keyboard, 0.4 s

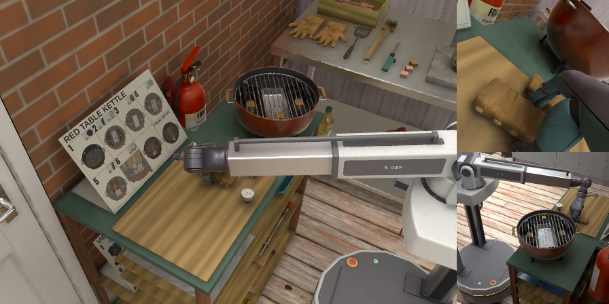R -35 1073 959, 6 99 8, 49 -10 87, 63, tips 15 9 122, 24 86 123, 6 86 123, -8 31 79, -18 32 70. Base. Camera 1981, 1 71 70, 100 -1 0

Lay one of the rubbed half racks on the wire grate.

> f1 x9 thumb 0 3 0 index 0 -3 0 middle 0 -5 0
